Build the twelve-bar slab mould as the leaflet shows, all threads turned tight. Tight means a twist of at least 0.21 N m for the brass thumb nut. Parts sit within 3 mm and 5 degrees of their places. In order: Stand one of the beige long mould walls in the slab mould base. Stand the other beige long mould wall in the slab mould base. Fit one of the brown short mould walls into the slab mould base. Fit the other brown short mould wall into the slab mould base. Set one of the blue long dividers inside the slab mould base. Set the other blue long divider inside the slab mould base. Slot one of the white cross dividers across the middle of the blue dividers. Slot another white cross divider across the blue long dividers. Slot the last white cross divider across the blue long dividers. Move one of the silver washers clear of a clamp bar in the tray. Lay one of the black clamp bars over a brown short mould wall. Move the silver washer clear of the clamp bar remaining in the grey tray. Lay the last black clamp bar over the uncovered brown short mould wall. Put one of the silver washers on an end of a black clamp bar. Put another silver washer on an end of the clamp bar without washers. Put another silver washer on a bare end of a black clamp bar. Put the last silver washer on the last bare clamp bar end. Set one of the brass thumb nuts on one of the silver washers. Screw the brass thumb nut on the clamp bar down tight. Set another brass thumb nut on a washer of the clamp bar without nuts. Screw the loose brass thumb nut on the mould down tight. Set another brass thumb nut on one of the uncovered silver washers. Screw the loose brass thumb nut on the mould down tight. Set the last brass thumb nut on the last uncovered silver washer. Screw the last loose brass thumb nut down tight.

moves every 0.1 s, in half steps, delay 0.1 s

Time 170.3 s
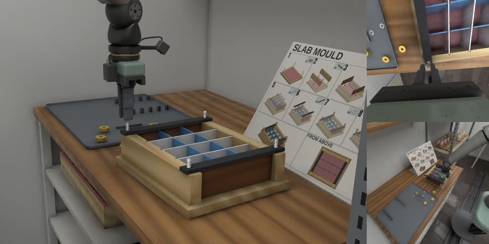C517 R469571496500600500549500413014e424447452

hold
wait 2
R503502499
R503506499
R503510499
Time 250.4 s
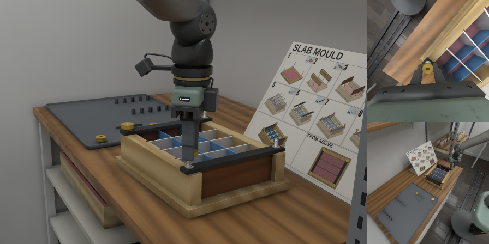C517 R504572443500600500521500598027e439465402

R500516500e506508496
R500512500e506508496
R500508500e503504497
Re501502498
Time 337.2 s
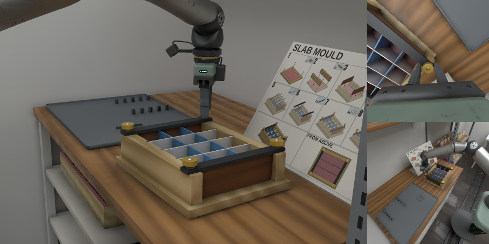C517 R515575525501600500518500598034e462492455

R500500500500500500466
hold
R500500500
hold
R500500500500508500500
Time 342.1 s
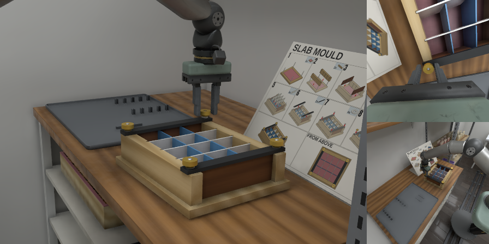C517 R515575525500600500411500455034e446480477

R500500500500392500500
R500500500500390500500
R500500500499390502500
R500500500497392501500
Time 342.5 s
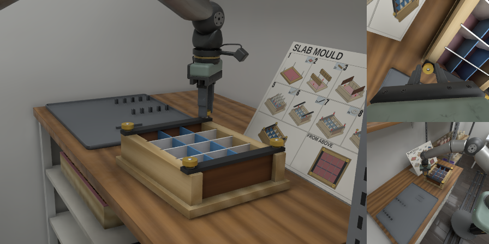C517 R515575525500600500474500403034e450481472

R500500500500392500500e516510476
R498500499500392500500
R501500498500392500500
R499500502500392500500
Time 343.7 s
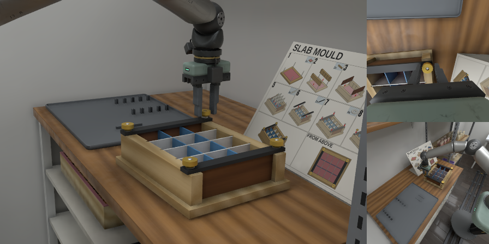C517 R514575525501600500571500570034e460489458

R501500498500392500500
R500500500500398500500
R499500502500432500500
R500500500500470500500
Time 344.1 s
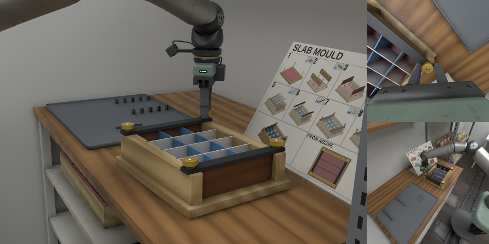C517 R514575525501600500512500599034e461492455

R500500500500490500500
R500500500
hold
R500500500500500500466
hold
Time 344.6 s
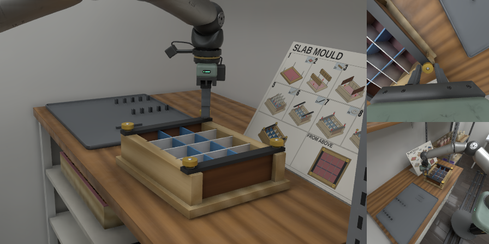C517 R514575525501600500504500600034e462493455

hold
hold
R500500500500508500500
R500500500500546500500
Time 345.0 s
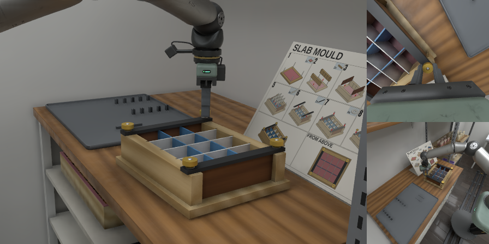C517 R514575525501600500504500600025e462493455

R500500500500588500500e495490509
R500500500500606500500
R500500500500608500500
R502500501500608500500
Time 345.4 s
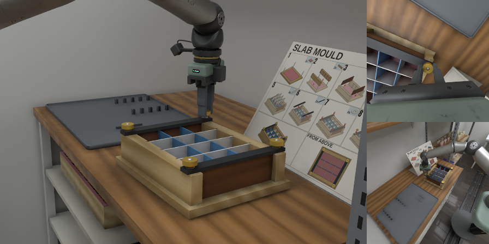C517 R514575525500600500565500576025e460489458

R502500501500610500500
R502498501501610498500e489486513
R502498501501608498500
R502498501501608498500
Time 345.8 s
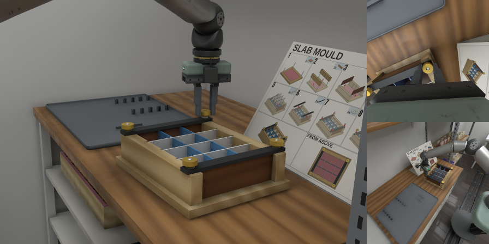C517 R514575524500600500600500503025e457486461

R504498501501608498500
R504498501501610498500
R504498501501610498500
R504498501501608498500
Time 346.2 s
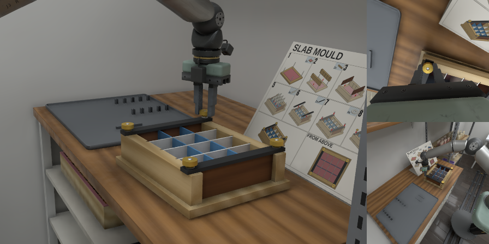C517 R514575525500600500569500428025e454483466

R504498501501608498500e489492517
R504498501501610498500
R504498500501610498500
R504498500501608498500
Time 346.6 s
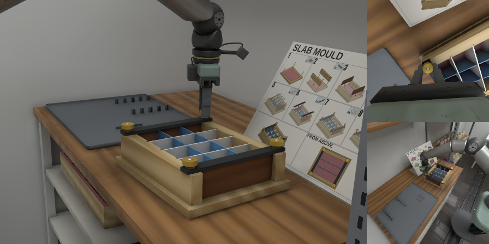C517 R514575525500600500492500400025e451481470

R504498500499608497500
R504498500499610497500
R504498500501610498500e488496519
R505498498500608500500
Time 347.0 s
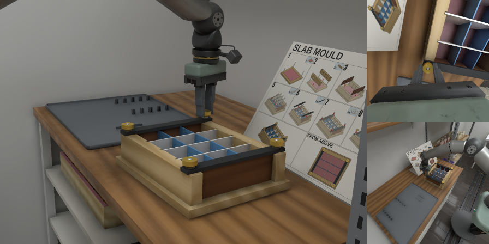C517 R514575525500600500421500439025e448480476

R503498497500608500500
R503498497499610497500
R503498497498610499500
R503498499498608499500
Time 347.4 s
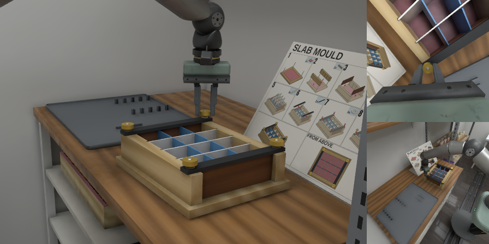C517 R514575525500600500400500508025e445480479

R503498499498600499500
R501498498498562499500
hold
hold
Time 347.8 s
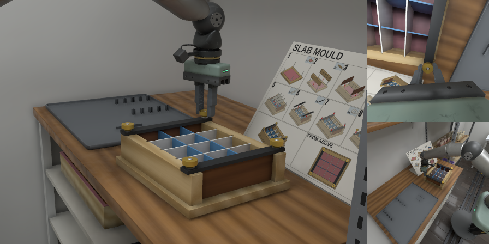C517 R514575525500600500427500569025e442481484

R501498498500500500500
hold
R501498498501500498510
R501498498501500498509
hold
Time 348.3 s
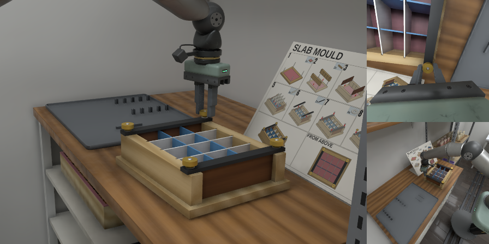C517 R515575525501600500429500570035e442480484

hold
R499500502500492500500
R500500500497454501500e512502485
R500500500497412501500
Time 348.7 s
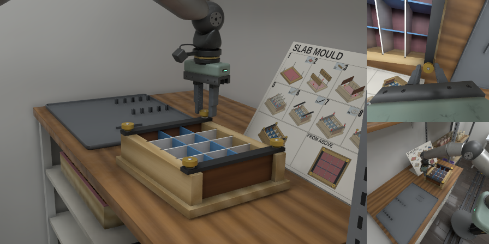C517 R514575525501600500424500564034e443480483

R501500498500394500500
R500500500500392500500
R500500500500392500500
R500500500499392502500
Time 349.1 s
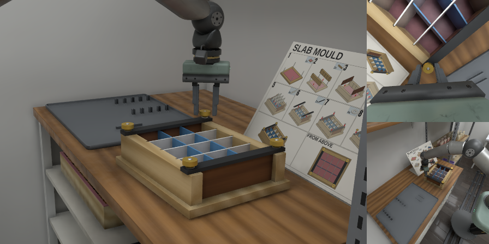C517 R515575525501600499400501490034e446480478

R500500500499392502500
R500500500500392500500
R500500500500390500500e518504470
R500500500500390500500
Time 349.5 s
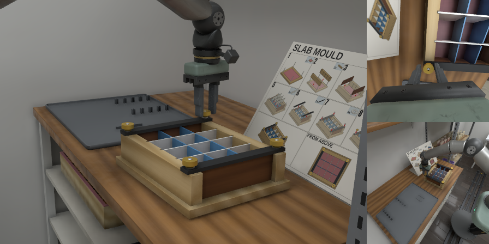C517 R515575525501600500433500426034e448480474

R501502498499392502500
R498500499499392502500
R500498500500392500500
R500500500500392500500
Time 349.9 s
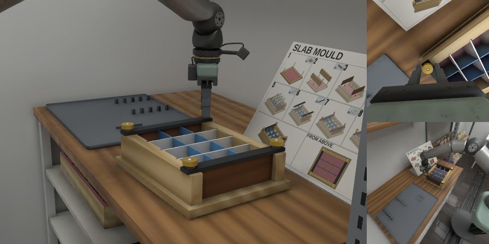C517 R515575525500600500521500402034e453482468

R500502500500392500500
R500500500500392500500
R500500500500392500500e517516477
R499500502500392500500
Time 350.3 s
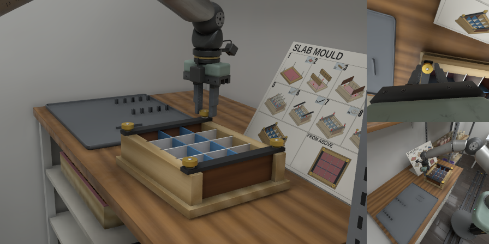C517 R514575525500600500586500449034e456485463

R500500500498392499500
R500500500498392499500
R500500500500390500500
R501500498499390502500
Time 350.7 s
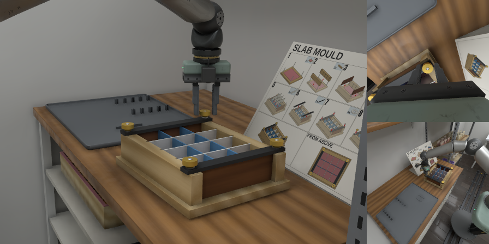C517 R514575525501600500595499530034e459488459

R500500500499392502500e513520482
R502500501500392500500
R500502500500392500500
R497500501500398500500
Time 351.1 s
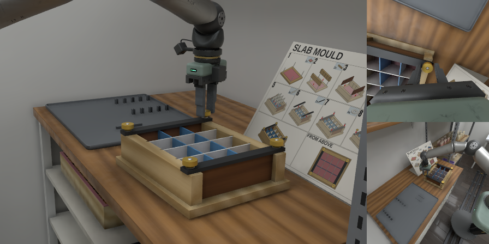C517 R515575525500600500541500591034e461492456

R500502500500432500500
R500500500500468500500
hold
R500500500
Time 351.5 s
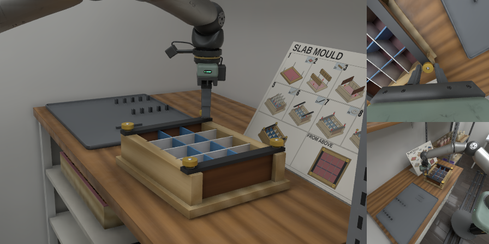C517 R514575525500600500499500600034e462493455

R500500500500500500466
R500500500e502506494
hold
hold
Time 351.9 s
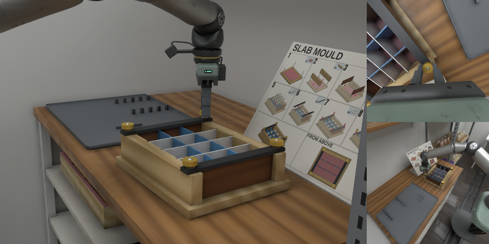C517 R515575525500600500498500600025e462494454

R500500500500508500500
R500500500500548500500
R500500500500588500500
R500500500500604500500
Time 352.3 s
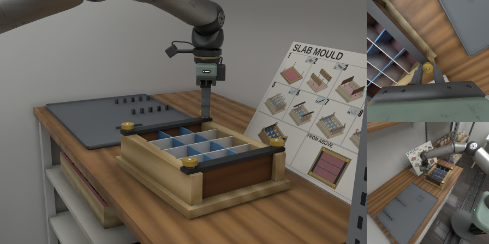C517 R514575525500600500524500597025e461492456

R500500500500608500500
R502500501501610498500e491486512
R502500501501610498500
R502500501501608498500
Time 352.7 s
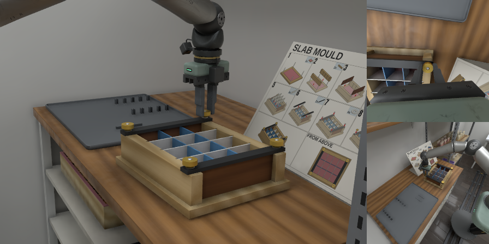C517 R514575524500600500588500548025e459488459

R501500503501608498500
R501500503501608498500
R504500501501610498500
R504500501501610498500e489490517
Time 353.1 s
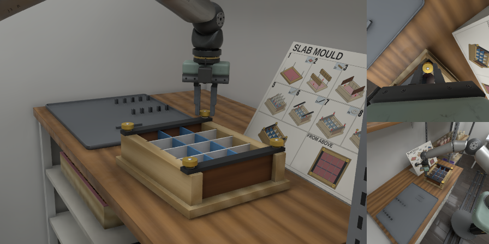C517 R514575524500600500594500467025e456485463

R504498501501608498500
R504498501501608498500
R504498501501608498500
R504498501500608500500
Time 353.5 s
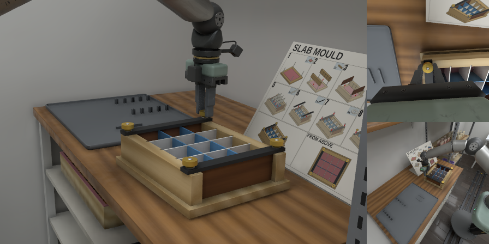C517 R514575525500600500548500412025e454483466

R504498500500610500500
R504498500499610497500e488494519
R504498500499608497500
R504498500501608498500
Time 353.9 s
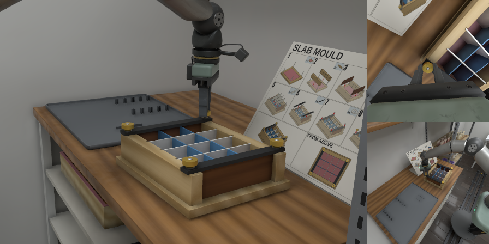C517 R514575525500600500457500410025e450481472

R504498500501610498500
R505498498498610499500
R503498497498608499500
R503498497499608497500
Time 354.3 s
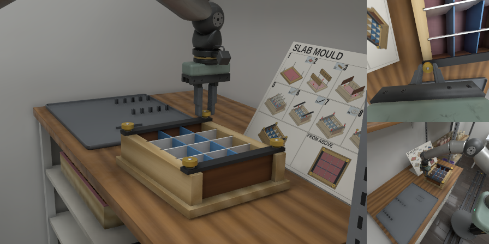C517 R514575525500600500404500471025e446480478

R503498497499608497500
R503498497498608499500
R503498497498602499500e489500517
R501498498501562498500
